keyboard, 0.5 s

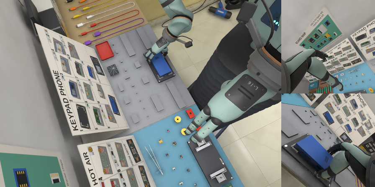R 67 768 453, 0 100 0, -91 0 -42, 65, tips 13 0 104, 18 78 105, 3 79 105. L 118 336 83, 0 100 0, 71 0 70, 81, tips 13 10 103, 18 -89 104, 3 -90 105. Base. Camera 799, -1 94 34, 100 1 0

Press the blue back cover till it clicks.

R> d2 w2
